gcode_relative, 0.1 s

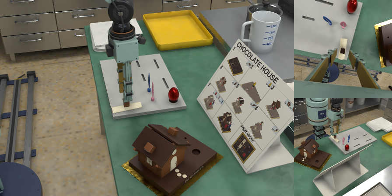R 680 -155 101, 0 -2 -100, 9 -100 2, 54. Camera 512 -1253 909, 18 78 -61, 97 -23 0

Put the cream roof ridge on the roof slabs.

G91 G1 X-0.7 Y0.0 Z-1.3
